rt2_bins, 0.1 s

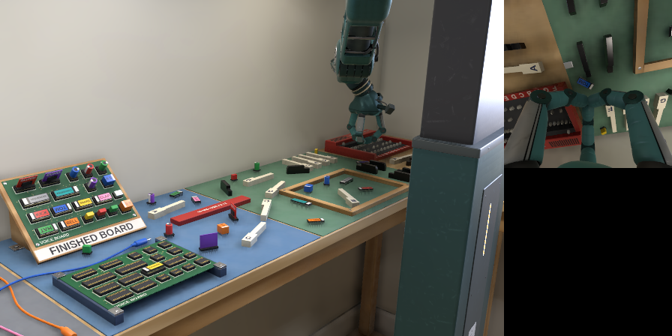R 310 -497 64, 0 0 -100, 75 67 0, 0, tips 0 -9 136, 7 4 136, -7 4 136. Base. Camera -404 1022 469, 57 -77 -28, -80 -60 2

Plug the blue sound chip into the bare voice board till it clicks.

0 128 128 121 128 128 128 255 128 128 128 128 128 128 128 128 128 128 128 128
